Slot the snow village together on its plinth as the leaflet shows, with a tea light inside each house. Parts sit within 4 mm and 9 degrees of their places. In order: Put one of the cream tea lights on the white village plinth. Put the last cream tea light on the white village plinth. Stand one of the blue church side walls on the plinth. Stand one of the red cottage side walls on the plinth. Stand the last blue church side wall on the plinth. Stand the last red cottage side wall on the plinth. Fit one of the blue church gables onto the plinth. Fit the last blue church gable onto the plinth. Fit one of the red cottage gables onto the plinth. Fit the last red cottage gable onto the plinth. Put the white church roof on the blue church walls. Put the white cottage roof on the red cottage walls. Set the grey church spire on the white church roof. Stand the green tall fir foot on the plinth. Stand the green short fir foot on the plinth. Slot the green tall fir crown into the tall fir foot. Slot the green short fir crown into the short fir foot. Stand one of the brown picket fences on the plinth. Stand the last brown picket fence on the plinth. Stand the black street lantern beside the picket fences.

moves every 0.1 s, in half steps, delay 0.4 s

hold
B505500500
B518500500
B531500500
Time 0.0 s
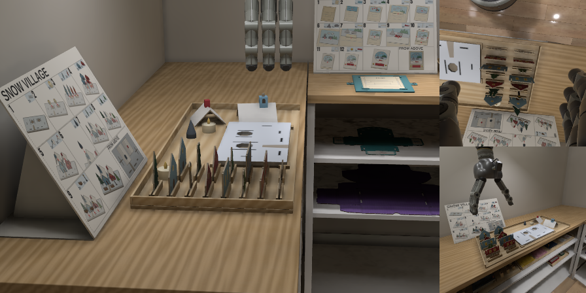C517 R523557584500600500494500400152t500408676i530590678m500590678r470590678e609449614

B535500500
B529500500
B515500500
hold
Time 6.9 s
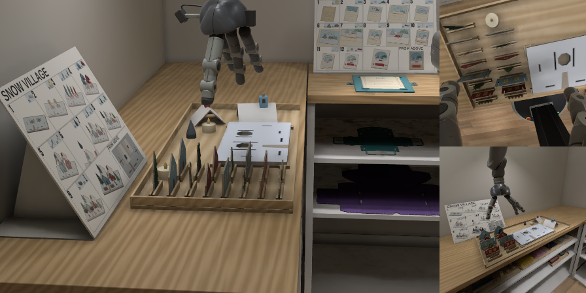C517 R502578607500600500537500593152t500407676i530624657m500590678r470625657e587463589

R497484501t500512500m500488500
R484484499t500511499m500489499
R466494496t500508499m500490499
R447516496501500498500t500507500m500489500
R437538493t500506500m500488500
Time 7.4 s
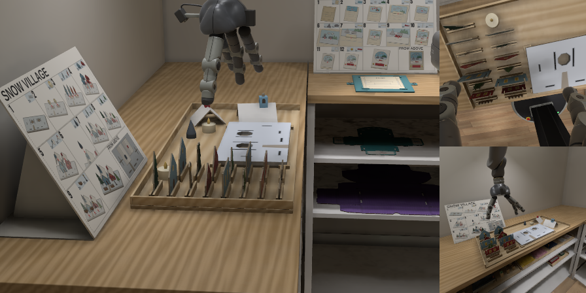C517 R501577606500600500537500593146t500414677i530624657m500583679r470625657e588462590

R431552491t500507500m500488500
R430560493502500501500t500507500m500488500
R432568493t500508500m500488500
R438574492502500501500t500508499m500488500
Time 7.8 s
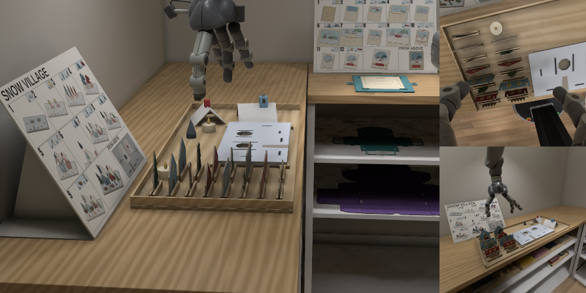C517 R493578606501600501537499593122t500424676i530624657m500569678r470625657e579470589

R450576495t500509499m500488500
R462572496t500509500m500488500
R476564496501500503500t500509500m500488500
R487552498t500510500m500489500
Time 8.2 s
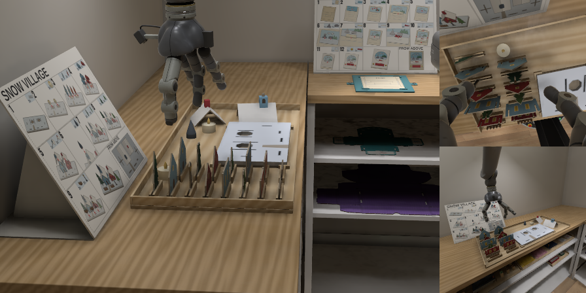C517 R478591604502600502537497593100t500432676i530624657m500555678r470625657e566487590

R494538498t500510500m500495500
R497526501t500510500m500496500
R500514500t500512500
Rt500512500
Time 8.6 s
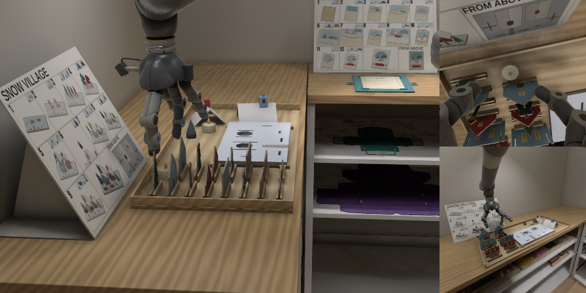C517 R471606603502600503537496593076t500442676i530624657m500541678r470625657e559499591

Rt500501500m500497500
Rt500508498i500496503m500484496r500496503
Rt500505500i500501500m500501500r500501500
R500506500t500505500i500501499m500504501r500501499
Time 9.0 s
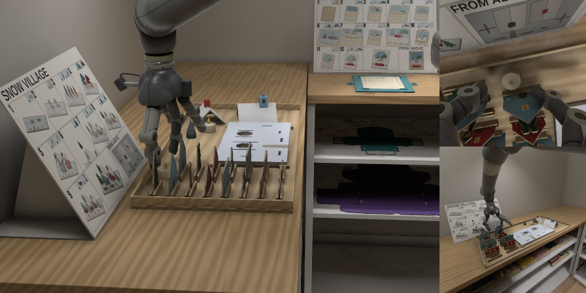C517 R470611603501600503537497593059t500454676i530624657m500536678r470625657e558501591

R500514500t500503501
R500524500
R500530500m500501500
R502528501
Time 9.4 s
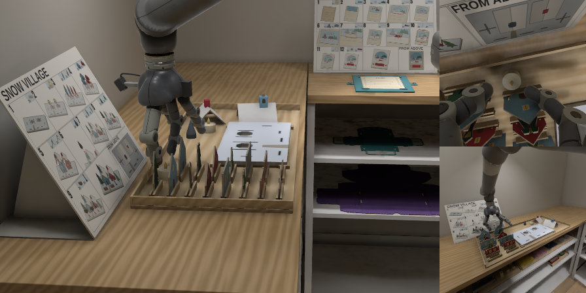C517 R470611603501600503537497593046t500461675i530623658m500529677r470623658e558501591

R500520500
R500508500
hold
hold
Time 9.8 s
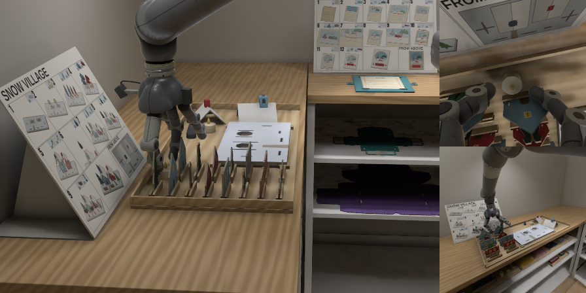C517 R470617603501600503537497593049t500462676i530624657m500535678r470624657e557505591

R499500502t500503500m500497500
Rt500505500m500495500
Rt500505500m500495500
Rt500505500m500495500
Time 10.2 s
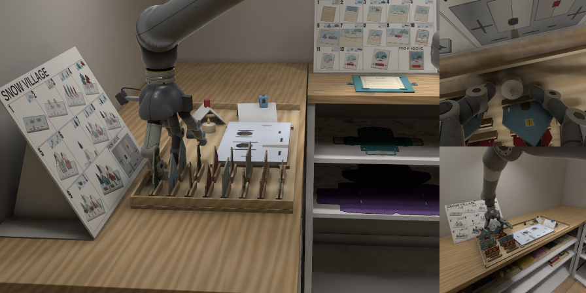C517 R470619603501600503537497593049t500463676i530624657m500535678r470625657e557505590

Rt500505500m500495500
Rt500505500m500495500
Rt500505500m500495500
Rt500505500m500495500
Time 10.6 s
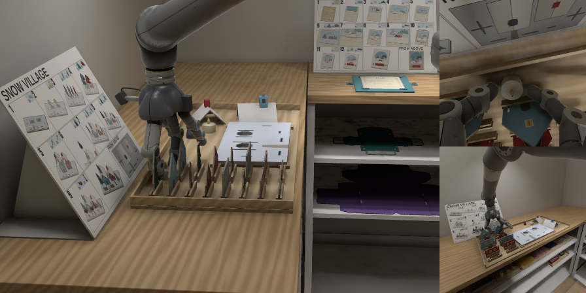C517 R470619603501600503537497593039t500467676i530624657m500530678r470625657e557505591

Rt500503499i500499501m500495498r500499501
Rt500506498i500495504m500490497r500495504
Rt500509496i500493506m500484494r500493506
R500492500i500492506m500485495r500492506
R500480500t500510497i500492506m500484495r500492506
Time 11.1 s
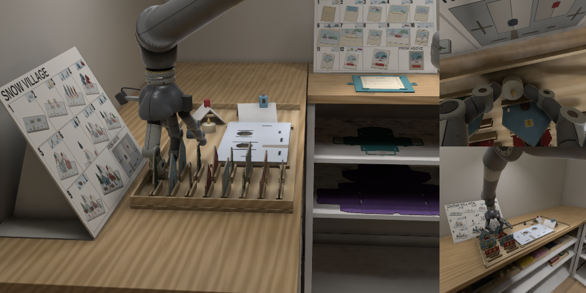C517 R470619603501600503537497593031t500472676i530624657m500526679r470625657e557505591

R500462500500504500500i500492506r500492506
R502448501501506498500i500492505r500492505
R503434502501514498500i500492505m500485495r500492505
R506422509500526500500i500492505r500492505
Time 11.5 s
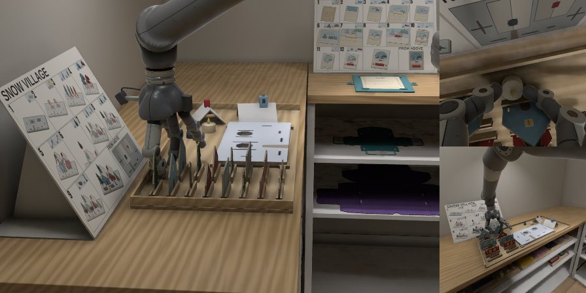C517 R470618603501600503537497593029t500472675i530617663m500525678r470617663e557504591

R514414522500532500500i500492505r500492505
R524414536498534499500i500492504r500492504
R534428553499536497500i500491504r500492504
R544446567501536498500i500493503r500493503
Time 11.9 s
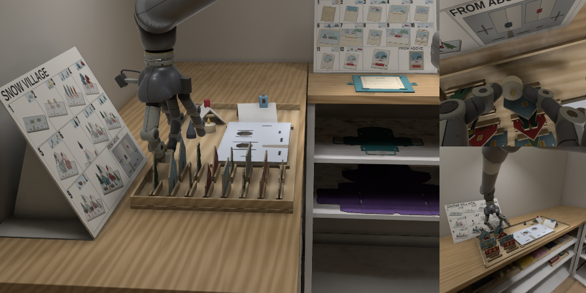C517 R470605604501600503545496589029t500472676i530608669m500525678r470608669e561496591

R549468577501534498500
R551488581501534498500
R553504585501536498500
R553514582500536500500
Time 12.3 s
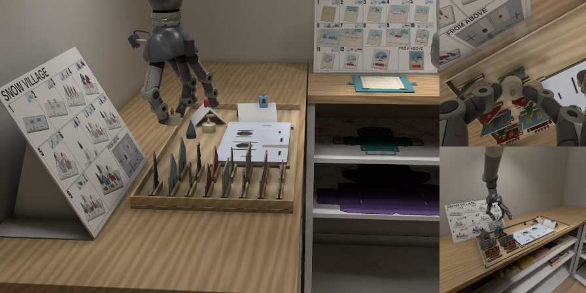C517 R476588613502600502567497574029t500472676i530597674m500525678r470598674e567483593

R554520580500534500500
R553524582501534498500
R552528579499534497500
R552532579501536498500
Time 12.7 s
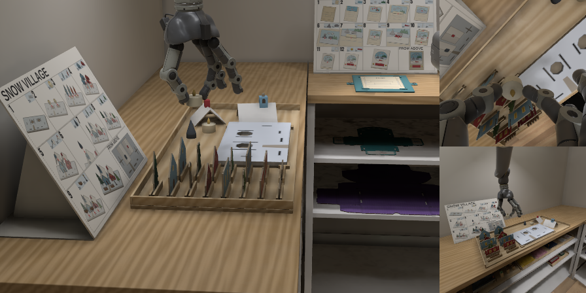C517 R488586630503600502585497553029t500472676i530595676m500525678r470595676e570476596

R551538578500536500500
R549542574500534500500
R545548569501534498500
R540552559501532498500
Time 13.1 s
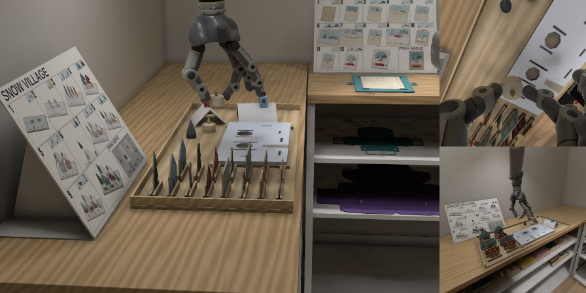C517 R500592648503600500596497529029t500472676i530595676m500525678r470595676e569475601

R529552542500526500500
R518548527502520501500
R508540513502514501500
R502528504500508500500
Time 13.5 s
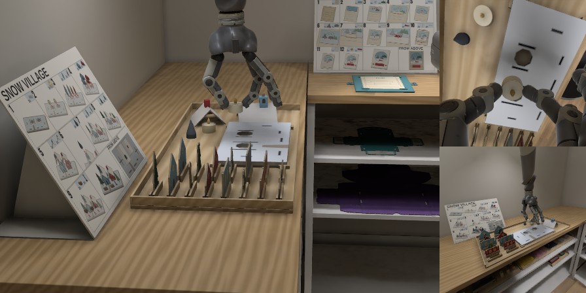C517 R510602664504600499600496503029t500472676i530595676m500525678r470595676e564479607

R500514500
R500504500
hold
hold
